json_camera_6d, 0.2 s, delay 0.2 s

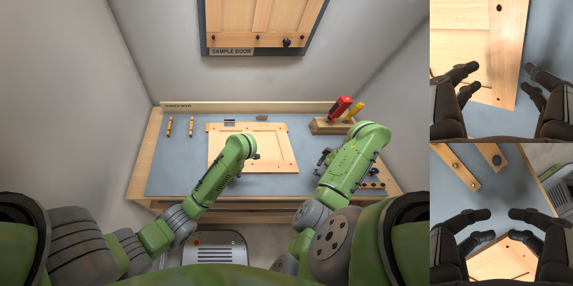R 455 119 682, -1 56 83, -60 66 -45, 23, tips 18 -21 131, 18 17 131, -18 18 131, -18 -17 131. L 79 93 713, 1 32 95, 0 95 -32, 69, tips 19 42 147, 18 -43 146, -18 -43 147, -18 42 146. Base. Head 0 56. Camera 710, 0 -56 -83
{"right": {"position": [0.455, 0.119, 0.682], "rotation": [0.801, 0.499, -0.330, -0.598, 0.662, -0.451], "gripper": 0.023, "thumb": [0.018, -0.021, 0.131], "index": [0.018, 0.017, 0.131], "middle": [-0.018, 0.018, 0.131], "ring": [-0.018, -0.017, 0.131]}, "left": {"position": [0.079, 0.093, 0.713], "rotation": [1.000, 0.000, -0.008, -0.002, 0.947, -0.322], "gripper": 0.069, "thumb": [0.019, 0.042, 0.147], "index": [0.018, -0.043, 0.146], "middle": [-0.018, -0.043, 0.147], "ring": [-0.018, 0.042, 0.146]}, "base": [0.000, 0.000, 0.000], "head": [-0.002, 0.978]}

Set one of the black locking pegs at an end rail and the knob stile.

{"right": {"position": [0.475, 0.138, 0.678], "rotation": [0.914, 0.337, -0.225, -0.405, 0.756, -0.514], "gripper": 0.016, "thumb": [0.018, -0.018, 0.131], "index": [0.018, 0.016, 0.131], "middle": [-0.018, 0.016, 0.131], "ring": [-0.018, -0.017, 0.130]}, "left": {"position": [0.079, 0.093, 0.713], "rotation": [1.000, 0.000, -0.007, -0.003, 0.947, -0.321], "gripper": 0.069, "thumb": [0.019, 0.042, 0.146], "index": [0.018, -0.042, 0.146], "middle": [-0.018, -0.043, 0.146], "ring": [-0.018, 0.042, 0.146]}, "base": [0.000, 0.000, 0.000], "head": [-0.002, 0.977]}
